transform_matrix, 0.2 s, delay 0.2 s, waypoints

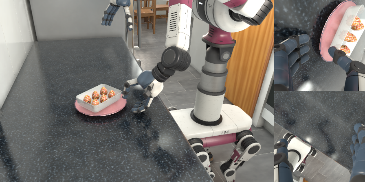R 570 -26 1154, 18 14 -97, 64 -77 1, 126, tips 0 -76 145, 23 74 147, 0 74 147, -23 74 147. L 588 363 966, 56 -31 -77, 66 -39 64, 38, tips 0 27 145, 23 -28 147, 0 -28 147, -23 -29 147. Camera 742 1092 1417, -20 -85 -48, -97 23 1
right matrix: 0.745 0.642 0.180 0.570 0.626 -0.767 0.143 -0.026 0.230 0.006 -0.973 1.154; gripper: 0.126; thumb: 0.000 -0.076 0.145; index: 0.023 0.074 0.147; middle: 0.000 0.074 0.147; ring: -0.023 0.074 0.147
left matrix: 0.498 0.663 0.558 0.588 0.867 -0.387 -0.314 0.363 0.008 0.640 -0.768 0.966; gripper: 0.038; thumb: 0.000 0.027 0.145; index: 0.023 -0.028 0.147; middle: 0.000 -0.028 0.147; ring: -0.023 -0.029 0.147

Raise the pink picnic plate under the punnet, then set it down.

right matrix: 0.740 0.645 0.191 0.569 0.626 -0.764 0.156 -0.026 0.246 0.004 -0.969 1.154; index: 0.023 0.073 0.147; middle: 0.000 0.073 0.147; ring: -0.023 0.073 0.147
left matrix: 0.500 0.659 0.562 0.555 0.866 -0.381 -0.325 0.383 0.000 0.649 -0.761 1.031; gripper: 0.060; thumb: 0.000 0.040 0.144; index: 0.023 -0.038 0.146; middle: 0.000 -0.038 0.146; ring: -0.023 -0.038 0.146
